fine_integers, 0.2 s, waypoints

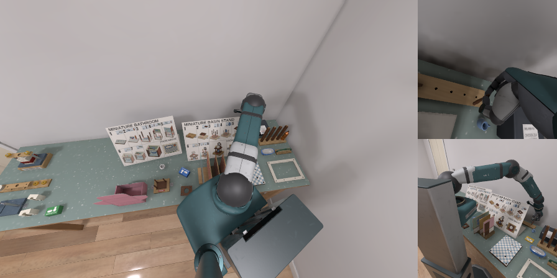R 486 -489 74, -21 26 -94, 60 -72 -33, 0, tips 18 36 106, 19 55 108, 6 45 63. Base. Head -32 56. Camera 1 134 948, 47 -30 -83, -53 -85 0
48613,-48905,7435,-26490,-9586,1651,0,1768,3636,10595,1872,5488,10758,640,4487,6301,0,0,0,-5640,9740

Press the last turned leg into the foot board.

48613,-48905,11435,-26498,-9588,1648,48,1853,4195,10323,1958,4923,10451,641,4492,6293,17,0,6,-5637,9739
